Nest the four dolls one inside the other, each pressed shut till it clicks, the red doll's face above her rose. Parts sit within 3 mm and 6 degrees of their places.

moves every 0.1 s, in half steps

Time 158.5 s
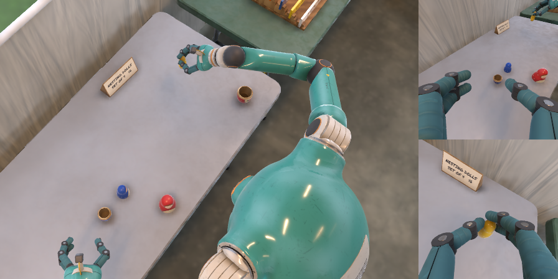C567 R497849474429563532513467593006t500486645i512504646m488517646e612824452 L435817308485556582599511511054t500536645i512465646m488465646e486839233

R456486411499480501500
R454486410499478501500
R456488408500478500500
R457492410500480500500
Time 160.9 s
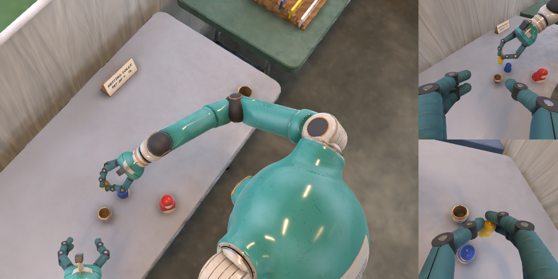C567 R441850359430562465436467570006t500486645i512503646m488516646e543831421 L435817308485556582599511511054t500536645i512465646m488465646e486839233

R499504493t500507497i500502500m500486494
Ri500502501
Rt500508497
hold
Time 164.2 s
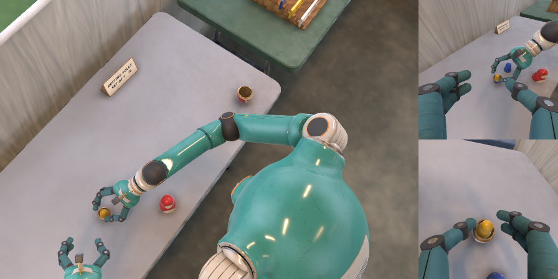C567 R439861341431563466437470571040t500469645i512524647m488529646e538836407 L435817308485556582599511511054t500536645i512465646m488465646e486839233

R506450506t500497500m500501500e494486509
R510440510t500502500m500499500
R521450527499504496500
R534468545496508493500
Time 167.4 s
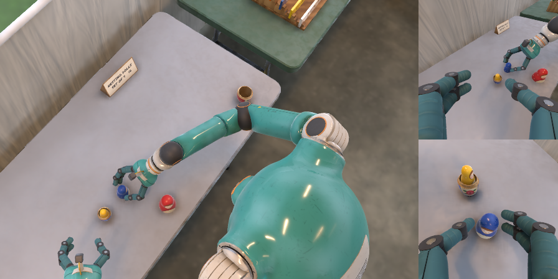C567 R453868361434570471445482581040t500470645i512528647m488528646e552842420 L435817308485556582599511511054t500536645i512465646m488465646e486839233

Rt500504500i500495500m500495500
Rt500504500i500495500m500496500
Rt500504500i500495500m500496500
Rt500504500i500495500m500496500
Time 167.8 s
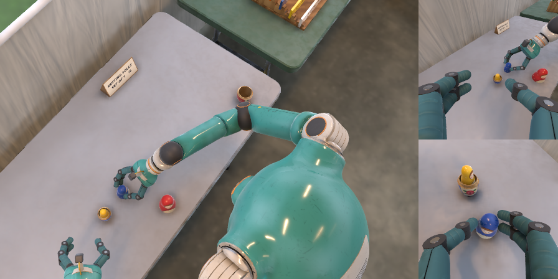C567 R453868361434570471445482581029t500476645i512522647m488523646e552842420 L435817308485556582599511511054t500536645i512465646m488465646e486839233

Rt500504500i500495500m500496500
Rt500504500i500495500m500496500
Rt500501500i500499500m500499500
Rt500505498i500496498m500496499
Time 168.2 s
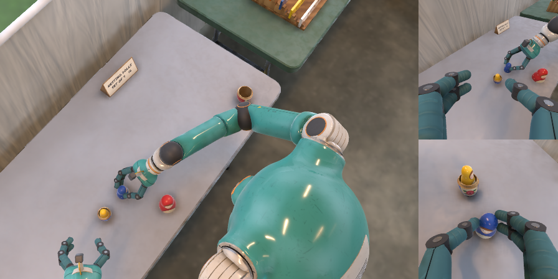C567 R453868361434569471445482581025t500478646i512518647m488521647e552842420 L435817308485556582599511511054t500536645i512465646m488465646e486839233

R500500500t500510496i500492496m500493497
Rt500513495i500489496m500490496
Ri500490497
hold
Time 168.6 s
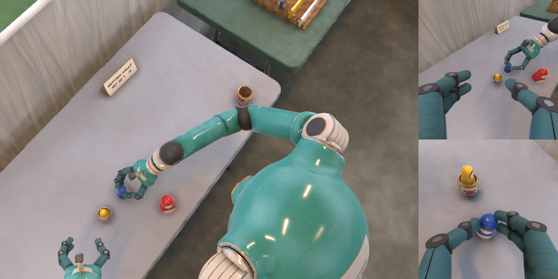C567 R453868361434570471445482581022t500479645i512517646m488519646e552842420 L435817308485556582599511511054t500536645i512465646m488465646e486839233

Rt500512496
hold
hold
R500482500
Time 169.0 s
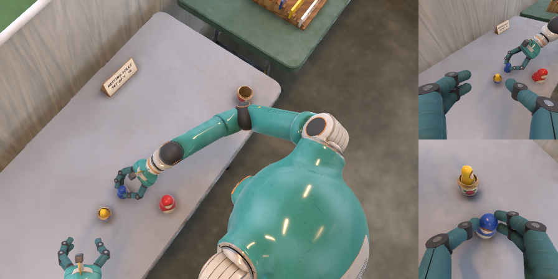C567 R453868361434570471445482581022t500479645i512517646m488519646e552842420 L435817308485556582599511511054t500536645i512465646m488465646e486839233

R500462500
R497440497499498501500
R497430494499496501500e480474506
R494426486499494501500e475472500
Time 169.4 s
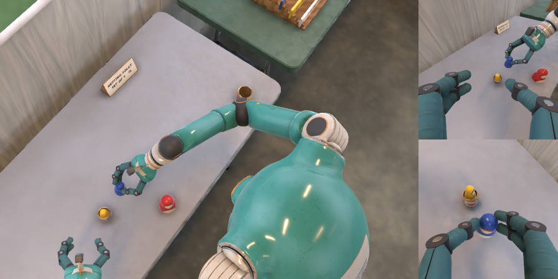C567 R452855360434569469443482580022t500479645i512517646m488519646e549838421 L435817308485556582599511510054t500536645i512465646m488465646e486839233

R491430477499494501500
R489456475499496501500
R489484475
R493498484500498500500
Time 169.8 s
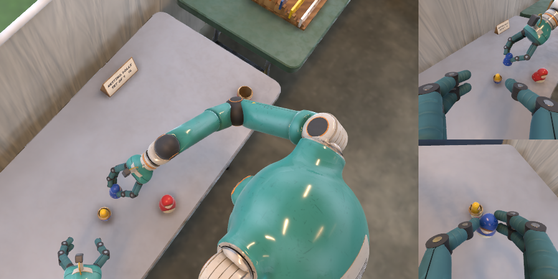C567 R450847355435568467441482579022t500479645i512517646m488519646e543833419 L435817308485556582599511511054t500536645i512465646m488465646e486839233

hold
hold
hold
R483504477
R466508455
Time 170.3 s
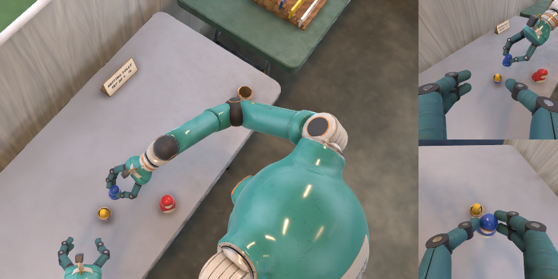C567 R449847353435568467441482579022t500479645i512517646m488519646e542832417 L435817308485556582599511510054t500536645i512465646m488465646e486839233

R459510445501498499500
R463510449
R474510463503500500500
R484514479
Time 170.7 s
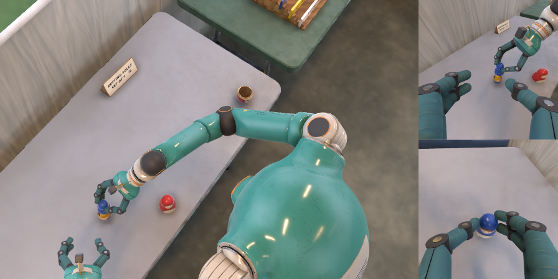C567 R441849343436569467440481578022t500479645i512517646m488519646e535829408 L435817308485556582599511511054t500536645i512465646m488465646e486839233

R493520490
R497528497
R500530500e510520493
R500528500
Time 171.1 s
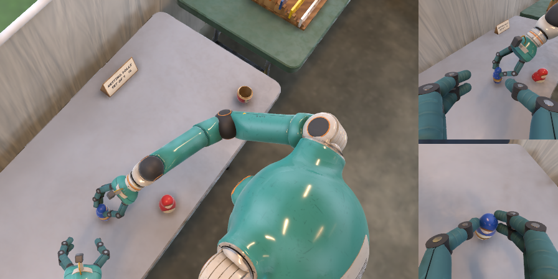C567 R440855341435569467440481578022t500479645i512517646m488519646e535832406 L435817308485556582599511510054t500536645i512465646m488465646e486839233

R500522500
R500514500
R500512500
R500510500
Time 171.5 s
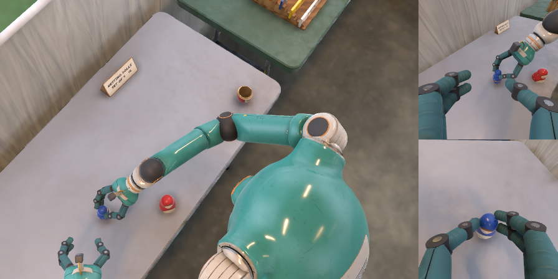C567 R440858341435569467440481578022t500479645i512517646m488519646e536833406 L435817308485556582599511511054t500536645i512465646m488465646e486839233

R500514500
R500516500
R501520501
R501524501
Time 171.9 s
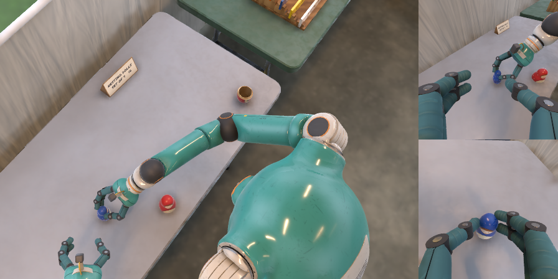C567 R440860341435568467440480578022t500479645i512517646m488519645e537834405 L435817308485556582599511510054t500536645i512465646m488465646e486839233

R500524503
R501522501
Ri500488496m500490498
hold
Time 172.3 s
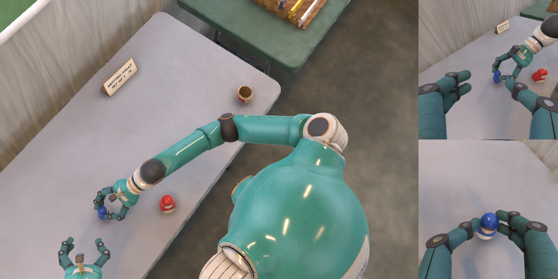C567 R440860341434568467440480578022t500480644i512519647m488520646e537835405 L435817308485556582599511511054t500536645i512465646m488465646e486839233

hold
R503504503
R504488504
R510474513
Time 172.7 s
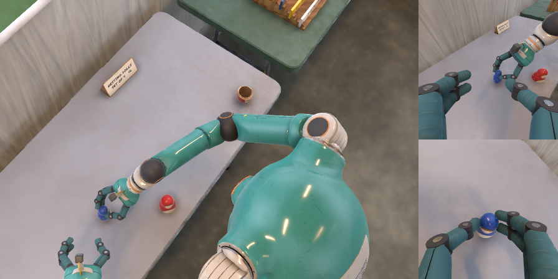C567 R441859342435569467440481578022t500480645i512518647m488519646e537834406 L435817308485556582599511511054t500536645i512465646m488465646e486839233

R521460524
R544462544500502500500
R561468561500504500500e545514559
R570474572500504500500e555518563
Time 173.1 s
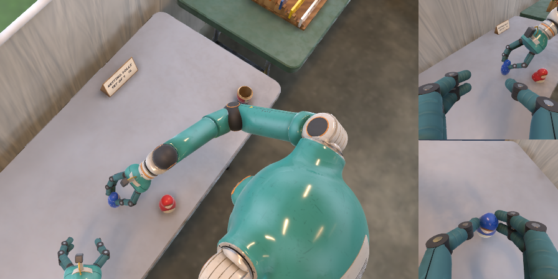C567 R451851352434569469442481579022t500479645i512518647m488519646e542834415 L435817308485556582599511510054t500536645i512465646m488465646e486839233

R572478572500504500500
R572484572500504500500
R572486572500504500500
R571488573500504500500
